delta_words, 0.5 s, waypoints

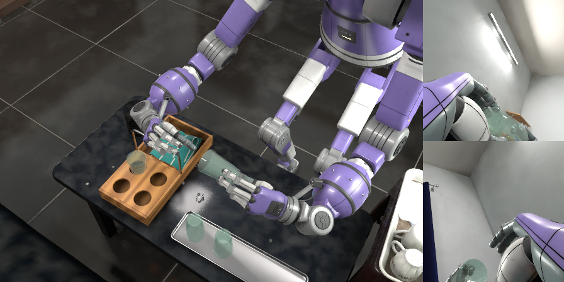R -66 758 578, 79 3 -61, -41 -71 -57, 62, tips 15 8 124, 24 85 125, 6 85 125, -10 40 66. L 43 754 493, -79 1 61, 44 70 56, 38, tips 16 -19 124, 24 -73 125, 6 -73 125, -11 -43 56. Base. Camera 1485, 0 79 62, 100 0 0

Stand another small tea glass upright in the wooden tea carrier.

R right 63 up 4 near 48 tipnear 1 tipright 1 open 1t500500500i500500500m500499500r500500500 L right 0 tipaway 0 close 15t501482496i499508499m500508498r500500500 B500500500
